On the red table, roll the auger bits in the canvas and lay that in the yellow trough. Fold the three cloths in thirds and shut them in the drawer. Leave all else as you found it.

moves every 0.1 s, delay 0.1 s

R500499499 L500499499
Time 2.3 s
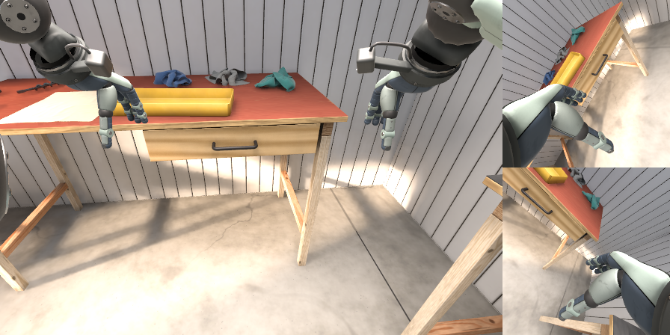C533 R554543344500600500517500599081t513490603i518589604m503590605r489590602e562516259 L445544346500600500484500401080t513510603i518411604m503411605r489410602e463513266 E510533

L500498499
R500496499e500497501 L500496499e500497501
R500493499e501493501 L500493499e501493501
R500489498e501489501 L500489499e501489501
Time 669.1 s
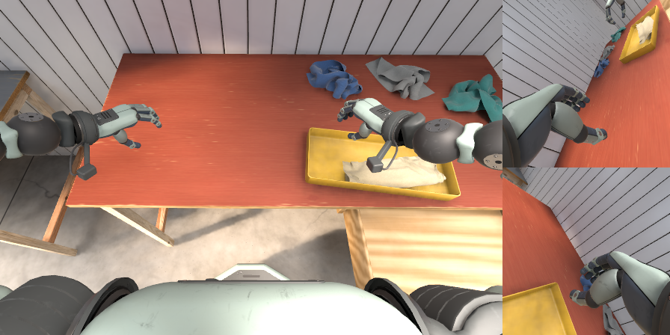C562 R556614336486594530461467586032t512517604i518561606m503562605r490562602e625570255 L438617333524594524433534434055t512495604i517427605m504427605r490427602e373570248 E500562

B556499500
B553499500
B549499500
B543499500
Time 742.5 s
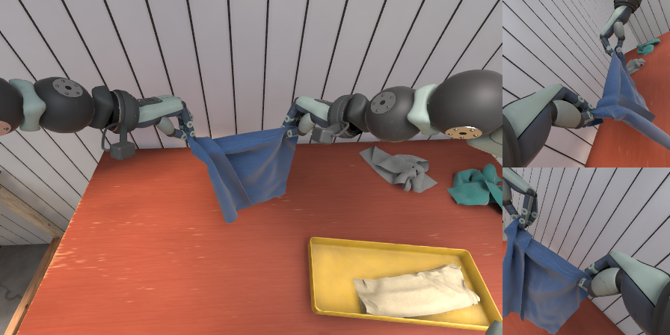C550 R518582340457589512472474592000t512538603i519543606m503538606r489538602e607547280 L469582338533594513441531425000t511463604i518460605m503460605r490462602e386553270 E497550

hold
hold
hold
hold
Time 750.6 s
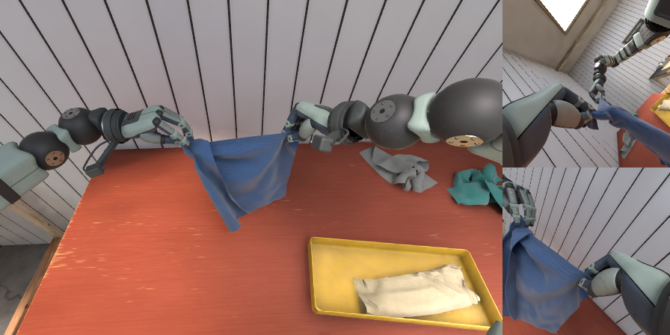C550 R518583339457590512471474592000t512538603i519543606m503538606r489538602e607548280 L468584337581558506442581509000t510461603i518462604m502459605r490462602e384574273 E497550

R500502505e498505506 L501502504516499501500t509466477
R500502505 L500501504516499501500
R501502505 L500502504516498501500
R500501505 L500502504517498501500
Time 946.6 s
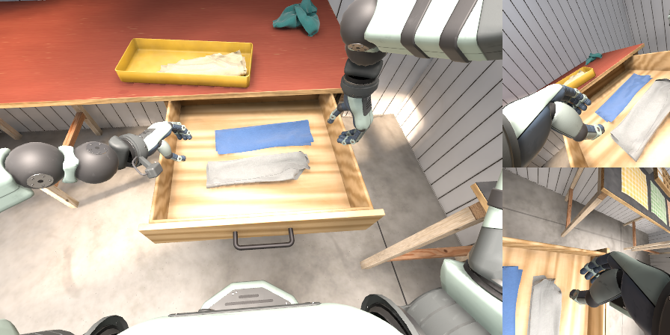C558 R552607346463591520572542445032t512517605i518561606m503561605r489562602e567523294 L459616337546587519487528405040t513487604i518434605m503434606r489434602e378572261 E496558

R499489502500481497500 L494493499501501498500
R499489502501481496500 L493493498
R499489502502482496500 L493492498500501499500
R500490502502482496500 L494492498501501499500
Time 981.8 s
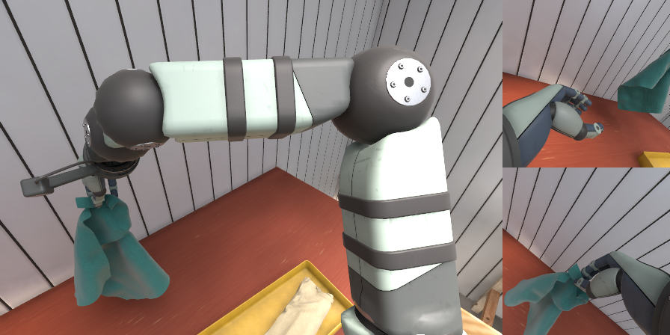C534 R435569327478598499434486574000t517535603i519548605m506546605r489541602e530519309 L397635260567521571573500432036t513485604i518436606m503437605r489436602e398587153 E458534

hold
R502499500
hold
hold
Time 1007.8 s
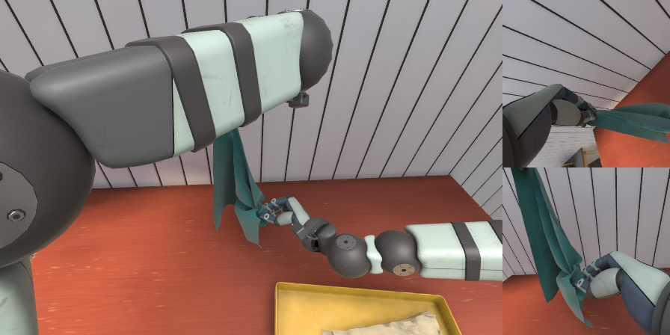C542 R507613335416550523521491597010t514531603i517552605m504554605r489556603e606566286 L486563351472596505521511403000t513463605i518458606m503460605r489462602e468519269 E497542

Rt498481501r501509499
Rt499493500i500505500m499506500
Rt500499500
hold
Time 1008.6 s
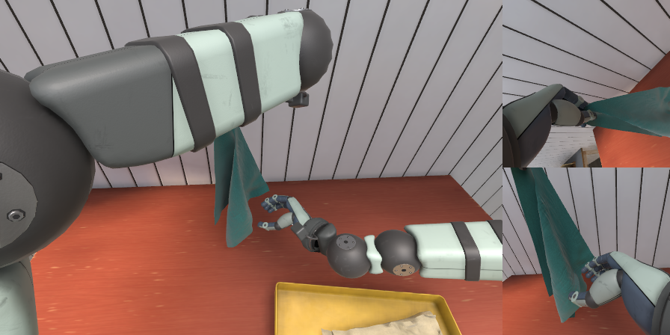C542 R507613335416550523521491597039t512514605i517565605m503565605r490565602e606566286 L486563351472596505521511403000t513463605i518458606m503460605r489462602e468519269 E497542

hold
R501500498500500501500
R506501498500501502500
R513504497500502504500
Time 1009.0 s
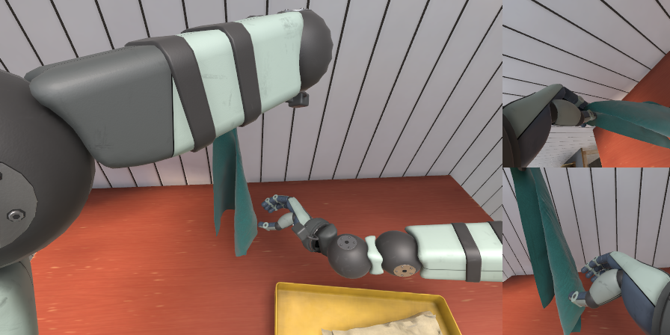C542 R509613334416549523522492597039t512514605i517565605m503565605r490565602e607567285 L486563351472596505521511403000t513463605i518458606m503460605r489462602e468519269 E497542

R520506496500503506500
R525508495500504507500
R527508495501504508500
R527508495501504508500
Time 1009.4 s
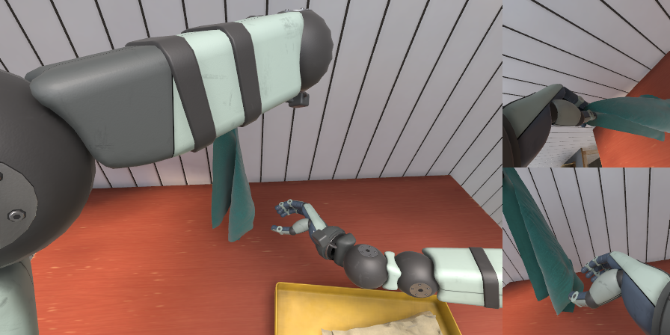C542 R518616333413540527527494596039t512514605i517565605m503565605r490565602e615575276 L486563351472596505521511403000t513463605i518458606m503460605r489462602e468519269 E497542

R526507496501504507500
R526507496500504507500
R526508495500504508500
R526508495500504508500
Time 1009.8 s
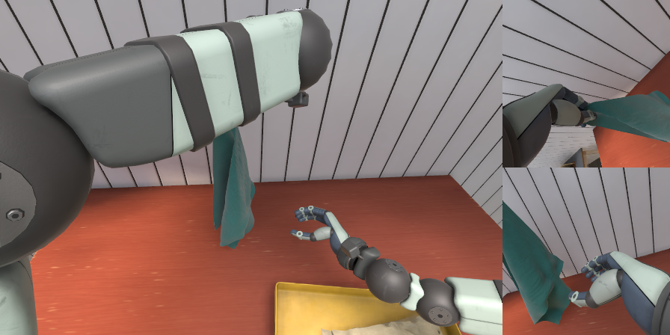C542 R529619332411531533533497594039t512514605i517565605m503565605r490565602e620581266 L486563351472596505521511403000t513463605i518458606m503460605r489462602e468519269 E497542

R524507496500503507500
R520506496500503506500
R514505497500502505500
R509503498501501503500
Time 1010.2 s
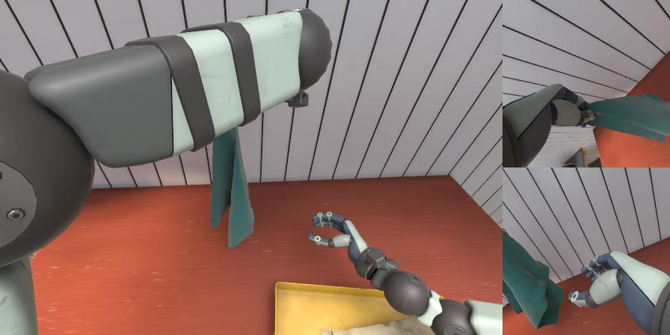C542 R538622331410522536537500593039t512514605i517565605m503565605r490565602e622583259 L486563351472596505521511403000t513463605i518458606m503460605r489462602e468519270 E497542

R505501499
R501500498
hold
hold
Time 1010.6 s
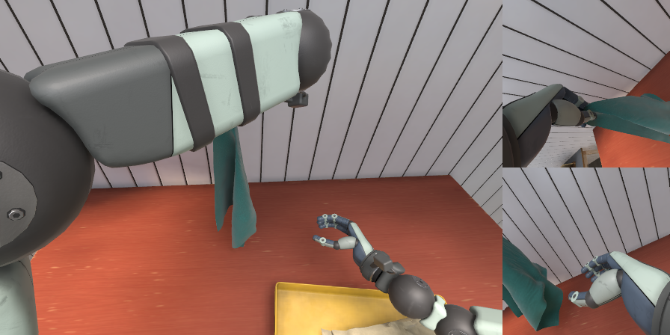C542 R540622331409521537538500593039t512514605i517565605m503565605r490565602e623583258 L486563351472596505521511403000t513463605i518458606m503460605r489462602e468519270 E497542

hold
hold
R497499499
hold
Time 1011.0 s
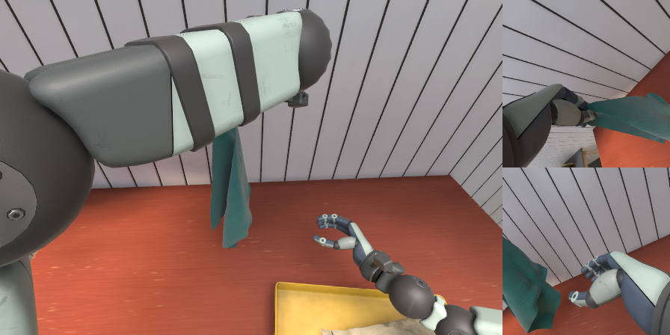C542 R539622331409521537538500593039t512514605i517565605m503565605r490565602e623583258 L486563351472596505521511403000t513463605i518458606m503460605r489462602e468519270 E497542

hold
R499499499
hold
hold
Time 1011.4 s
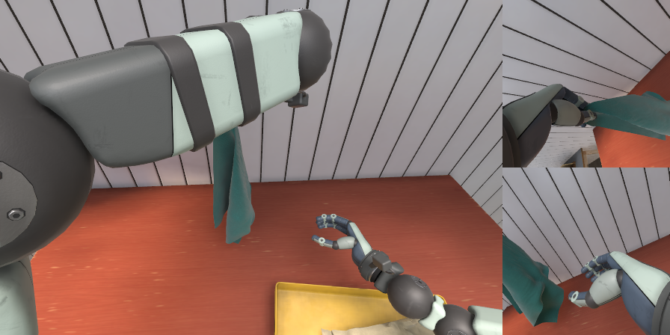C542 R539622331409521537538500593039t512514605i517565605m503565605r490565602e623583258 L486563351472596505521511403000t513463605i518458606m503460605r489462602e468519270 E497542

hold
hold
hold
R499499499
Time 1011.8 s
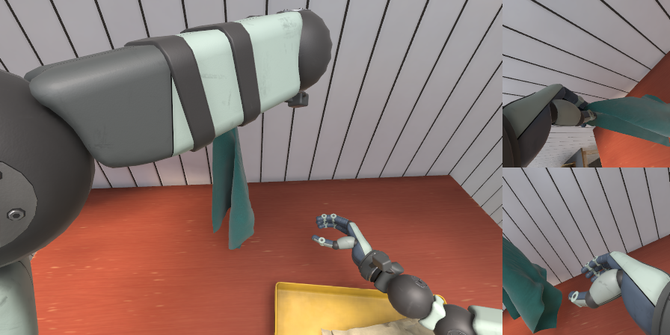C542 R539622331409521537538500593039t512514605i517565605m503565605r490565602e623583258 L486563351472596505521511403000t513463605i518458606m503460605r489462602e468519270 E497542

hold
hold
hold
hold
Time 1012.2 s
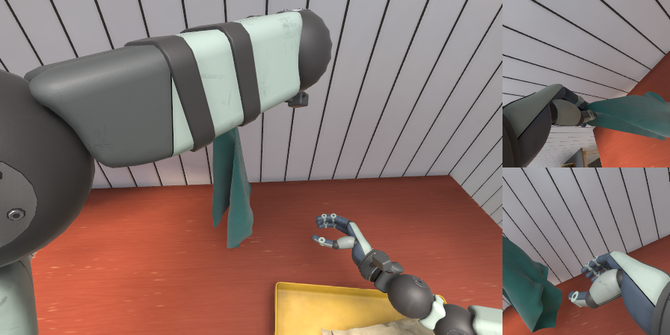C542 R539622331409521537538500593039t512514605i517565605m503565605r490565602e623583258 L486563351472596505521511403000t513463605i518458606m503460605r489462602e468519270 E497542

hold
hold
hold
hold
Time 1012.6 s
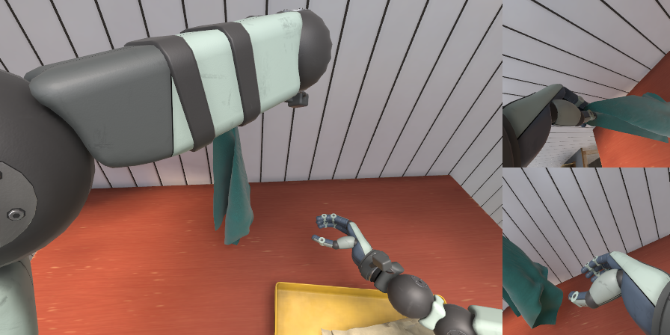C542 R539622331409521537538500593039t512514605i517565605m503565605r490565602e623583258 L486563351472596505521511403000t513463605i518458606m503460605r489462602e468519270 E497542

hold
hold
hold
hold
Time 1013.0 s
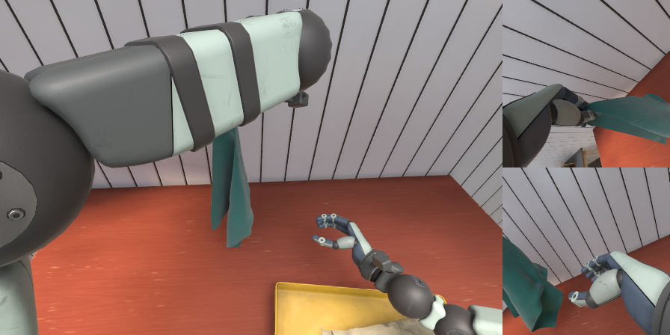C542 R539622331409521537538500593039t512514605i517565605m503565605r490565602e623583258 L486563351472596505521511403000t513463605i518458606m503460605r489462602e468519270 E497542

hold
hold
hold
hold
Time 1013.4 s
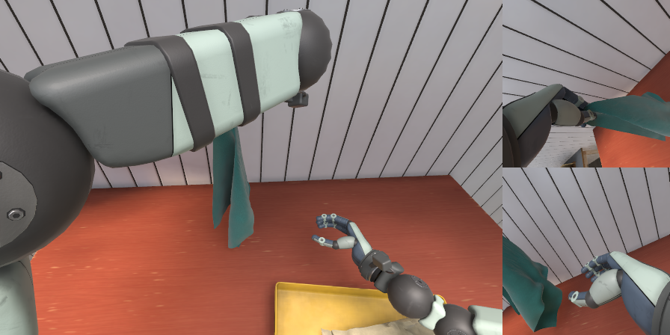C542 R539622331409521537538500593039t512514605i517565605m503565605r490565602e623583258 L486563351472596505521511403000t513463605i518458606m503460605r489462602e468519270 E497542

hold
hold
hold
hold
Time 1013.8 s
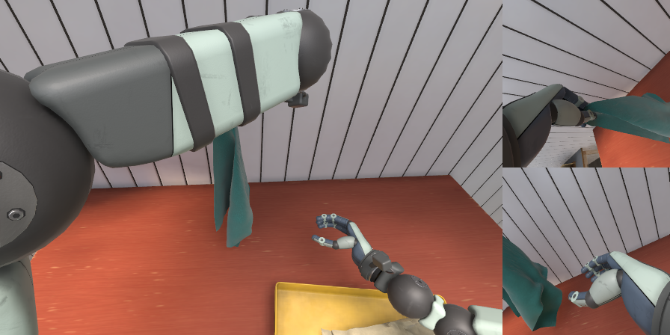C542 R539622331409521537538500593039t512514605i517565605m503565605r490565602e623583258 L486563351472596505521511403000t513463605i518458606m503460605r489462602e468519270 E497542

hold
hold
hold
hold
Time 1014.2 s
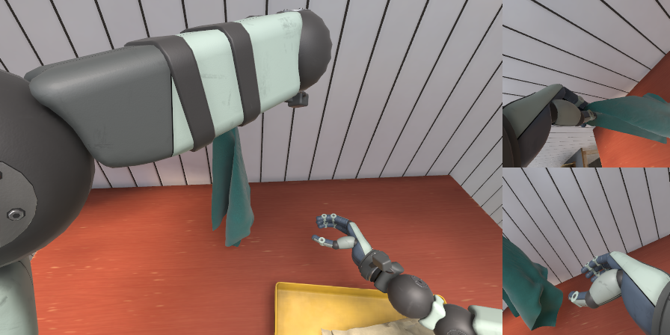C542 R539622331409521537538500593039t512514605i517565605m503565605r490565602e623583258 L486563351472596505521511403000t513463605i518458606m503460605r489462602e468519270 E497542

hold
hold
hold
hold
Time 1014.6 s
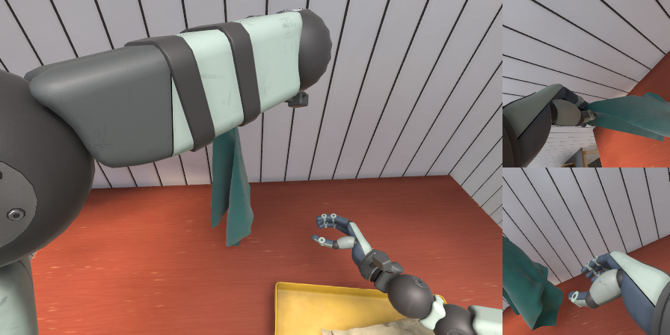C542 R539622331409521537538500593039t512514605i517565605m503565605r490565602e623583258 L486563351472596505521511403000t513463605i518458606m503460605r489462602e468519270 E497542

hold
hold
hold
hold
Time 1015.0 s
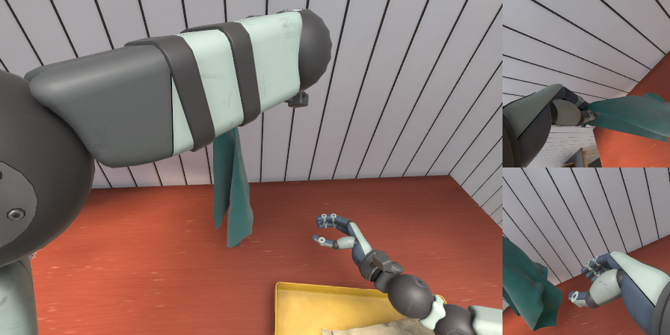C542 R539622331409521537538500593039t512514605i517565605m503565605r490565602e623583258 L486563351472596505521511403000t513463605i518458606m503460605r489462602e468519270 E497542

hold
hold
R499499500 L498500498500502500500
R498499501500499501500 L498500499500506500500
R498498502500498501500 L498500499500509500500
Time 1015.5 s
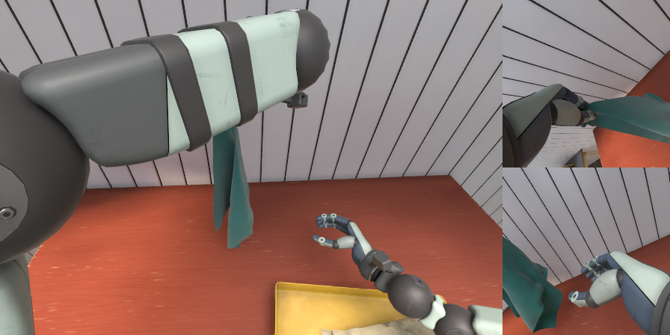C542 R539622332409520536537500593039t512514605i517565605m503565605r490565602e622583259 L485563351472596506518511402000t513463605i518458606m503460605r489462602e466518269 E497542

R498498502500497500500 L498500498500512499500
R499498502500497500500 L498499498500513499500
R499498502500497501500 L498499498500513500500
R498498503500497501500 L498499499500513500500
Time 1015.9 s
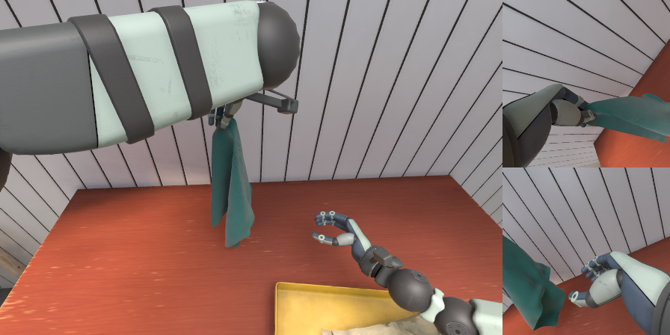C542 R539621333407520532533500594039t512514605i517565605m503565605r490565602e623582258 L485563351474596510501511401000t512463605i518458605m503460605r489462602e457515268 E497542

R498499503500497500500 L498500499500513500500
R498498503500497500500 L498500499500513500500
R499498503500497501500 L498500499500513500500
R498498502500497501500 L497499499500513499500
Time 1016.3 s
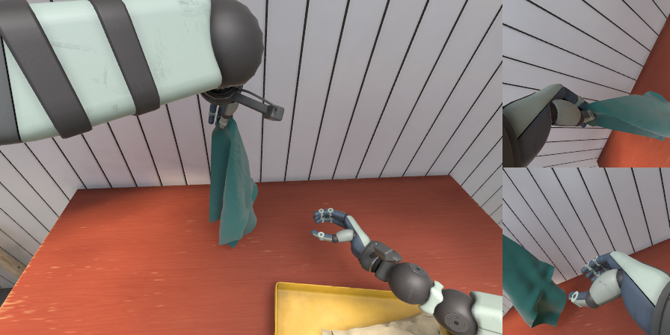C542 R539621334406519528529501596039t512514605i517565605m503565605r490565602e623581259 L485563352476596515482511402000t512463605i518458605m503460605r489462602e449514268 E497542

R498498502500497500500 L497499498500514499500
R498498502501497500500 L497500498500513500500t507461474
R499498503501497501500 L498500499500513500500
R499498503500497501500 L498500499500513500500
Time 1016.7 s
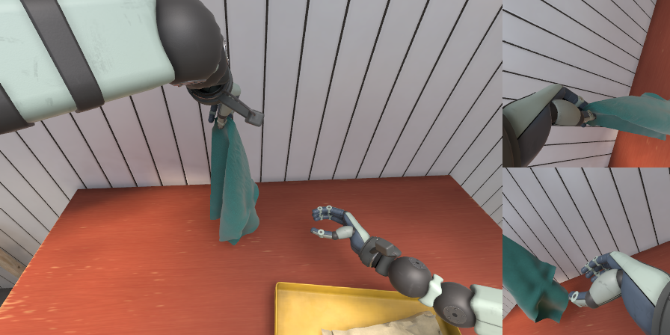C542 R538620336405518524525500597039t512514605i517565605m503565605r490565602e623581260 L485563352479596519464511407000t512462604i518459605m503460605r489462602e441514268 E497542

R498498503500497500500 L498500499500513500500
R498498503500497500500 L497500499500513500500
R498498502500497501500 L497499499500513499500
R498498502500497501500 L497499499500513499500
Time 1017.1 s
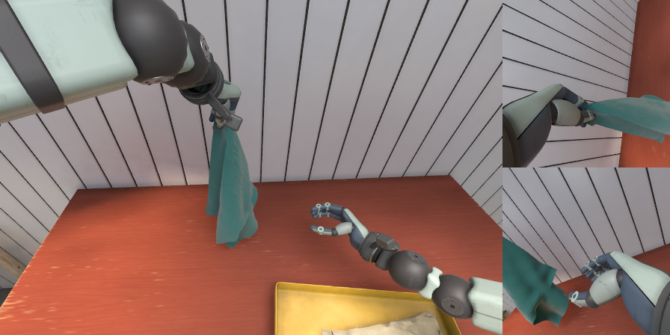C542 R538620337403517520520501598039t512514605i517565605m503565605r490565602e622580261 L484563352483596523447511416000t511462604i518459605m503459606r489462602e434515268 E497542

R498498503500497501500e499501503 L497500499500513500500
R498498503501497500500 L498500499500513500500
R499499502500497500500 L498500499500513500500
R499498502500497501500 L498499499500513500500
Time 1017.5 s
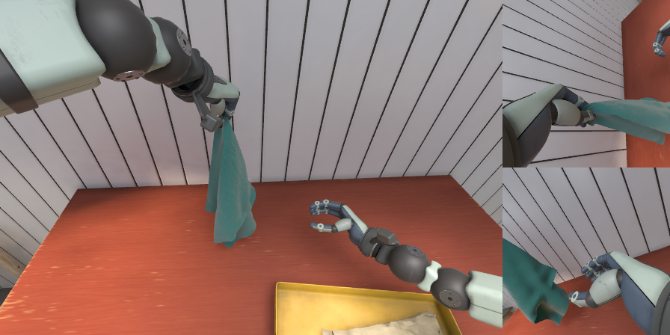C542 R538619338403516516516501599039t512514605i517565605m503565605r490565602e622580262 L484563353488596525433510427000t511462604i518459605m503459606r489462602e428517269 E497542

R498498503500497501500 L497499499500513499500
R498498503501497500500 L497499499500513499500
R498498503501497500500 L497500499500513500500
R498498502500497501500 L497500499500513500500
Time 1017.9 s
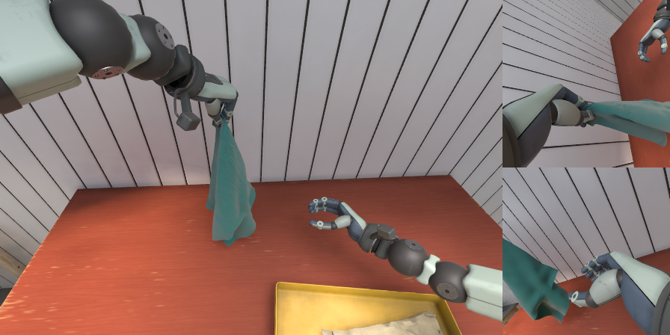C542 R537619340402515512512500599039t512514605i517565605m503565605r490565602e621580264 L484564353493596527420511441000t511461604i518459605m503459606r489462602e424519270 E497542

R499498502500497501500 L498500499500513500500
R498498502500497500500 L498500499500513500500
R498498503500497500500 L498499499500513499500
R498498503500497501500 L497499500500512499500
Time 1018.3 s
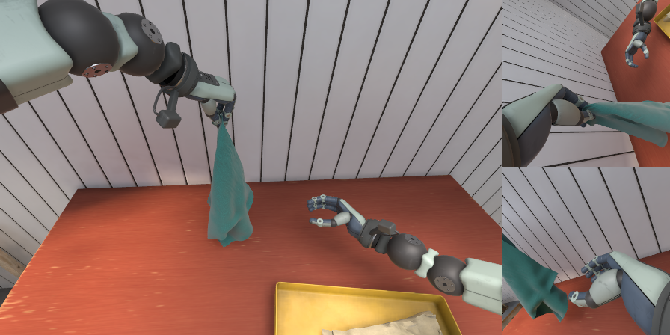C542 R537618341401514507507501600039t512514605i517565605m503565605r490565602e620580266 L484564353498596528410511457000t511461604i518459605m503459606r489462602e421521272 E497542

R499498502 L497500500500511500500
R499499501500498500500 L498500499500508500500
R499499500 L499499498500506500500
hold
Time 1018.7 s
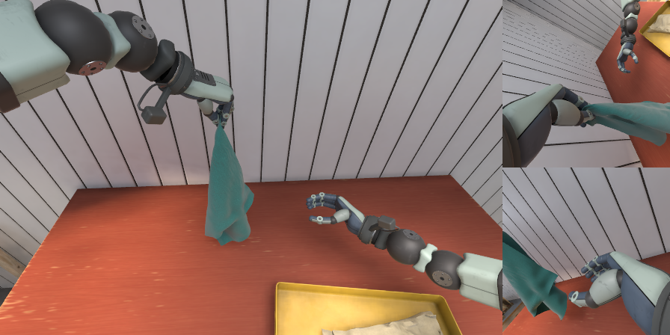C542 R537618342401514504504501600039t512514605i517565605m503565605r490565602e620579267 L483564353502596528406511469000t511461604i518460605m503459606r489462602e421523273 E497542

hold
hold
hold
hold
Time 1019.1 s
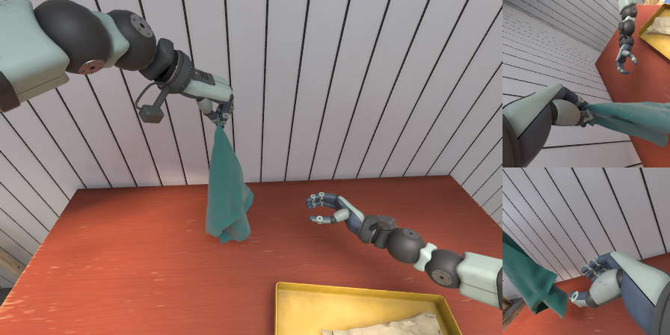C542 R537618342401514504504501600039t512514605i517565605m503565605r490565602e620579267 L483564353502596528405511469000t511461604i518460605m503458606r489462602e421523273 E497542

R499499499
hold
hold
hold
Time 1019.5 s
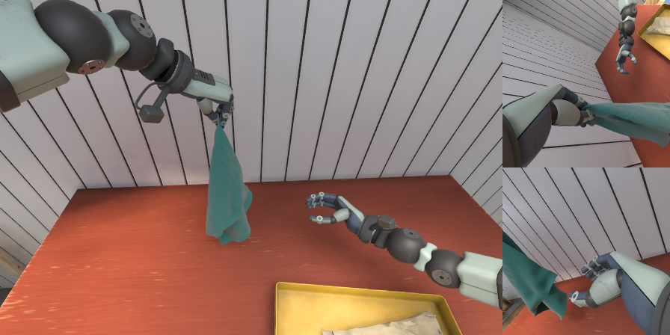C542 R537618342401514504505501600039t512514605i517565605m503565605r490565602e620579267 L483564353502596528405511469000t511461604i518460605m503458606r489462602e421523273 E497542

hold
hold
hold
hold
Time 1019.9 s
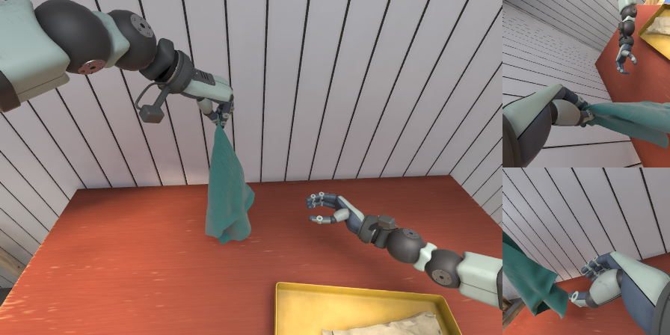C542 R537618342401514504505501600039t512514605i517565605m503565605r490565602e620579267 L483564353502596528405510469000t511461604i518460605m503458606r489462602e421523273 E497542

L498499498
hold
hold
hold
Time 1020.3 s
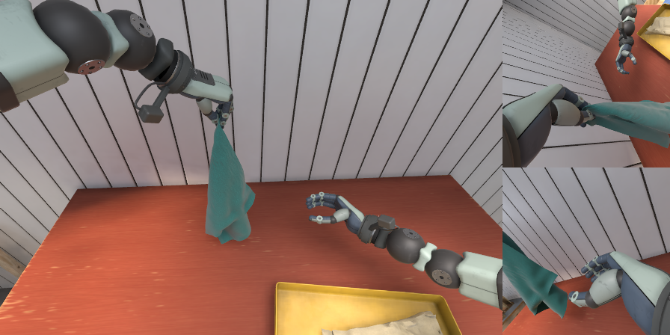C542 R537618342401514504505501600039t512514605i517565605m503565605r490565602e620579267 L483564353502596528405510469000t511461604i518460605m503458606r489462602e421523273 E497542

hold
hold
hold
hold
hold
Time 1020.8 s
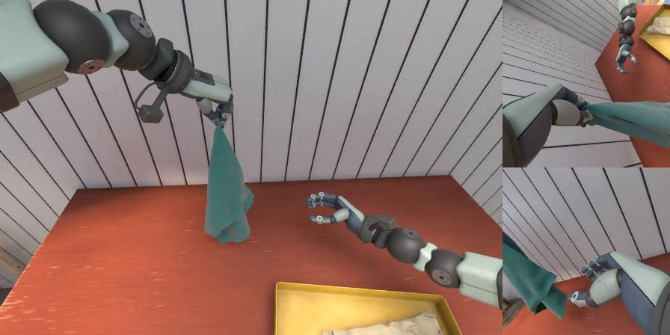C542 R537618342401514504505501600039t512514605i517565605m503565605r490565602e620579267 L483564353502596528405510469000t511461604i518460605m503458606r489462602e421523273 E497542

hold
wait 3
R497499500500498500500 L499500498500502500500
R494499501499496500500 L499500498500504500500
R491498503498495499500 L498499499500507499500
